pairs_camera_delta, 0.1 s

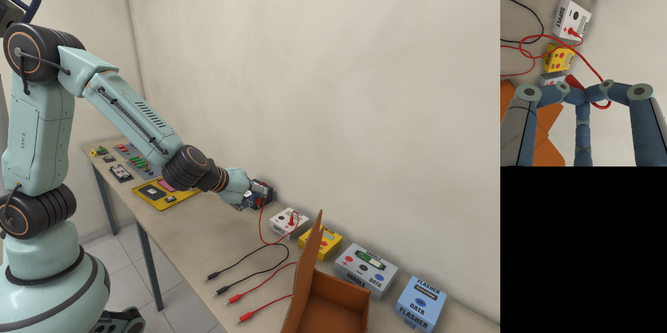R 21 80 687, 61 31 73, 49 -87 -5, 1, tips 0 -7 130, 9 4 132, -9 4 133. Base. Camera 629, 1 -90 -43

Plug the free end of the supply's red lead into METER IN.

position x=+43 y=-3 z=+31 rotation rx=-0.9 ry=-1.3 rz=+0.6 grip=-1 thumb thumb_x=+0 thumb_y=+3 thumb_z=-2 index index_x=-7 index_y=-3 index_z=-5 middle middle_x=+9 middle_y=-4 middle_z=-6 | base forward=+0 left=+0 turn_left=+0.0
